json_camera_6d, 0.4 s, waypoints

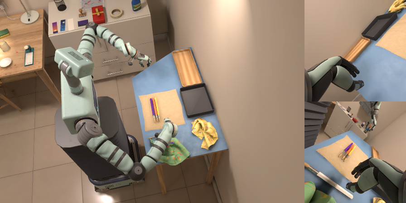R 93 162 1709, 9 51 86, -5 -86 51, 24, tips 12 21 105, 18 58 105, 3 57 105. L -45 -246 1899, 9 52 85, -98 21 -2, 19, tips 12 -23 104, 17 -55 106, 3 -55 105. Base. Camera 1616, -9 -52 -85
{"right": {"position": [0.093, 0.162, 1.709], "rotation": [-0.995, 0.092, 0.048, -0.054, -0.856, 0.514], "gripper": 0.024, "thumb": [0.012, 0.021, 0.105], "index": [0.018, 0.058, 0.105], "middle": [0.003, 0.057, 0.105]}, "left": {"position": [-0.045, -0.246, 1.899], "rotation": [0.187, 0.828, -0.528, -0.978, 0.206, -0.024], "gripper": 0.019, "thumb": [0.012, -0.023, 0.104], "index": [0.017, -0.055, 0.106], "middle": [0.003, -0.055, 0.105]}, "base": [0.000, 0.000, 0.000]}

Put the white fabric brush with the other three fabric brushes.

{"right": {"position": [0.100, 0.189, 1.729], "rotation": [-0.980, 0.196, -0.019, -0.177, -0.835, 0.520], "gripper": 0.024, "thumb": [0.013, 0.022, 0.105], "index": [0.018, 0.058, 0.105], "middle": [0.003, 0.058, 0.105]}, "left": {"position": [-0.045, -0.246, 1.899], "rotation": [0.188, 0.828, -0.529, -0.978, 0.206, -0.025], "gripper": 0.020, "thumb": [0.013, -0.023, 0.104], "index": [0.017, -0.055, 0.106], "middle": [0.003, -0.055, 0.105]}, "base": [0.000, 0.000, 0.000]}
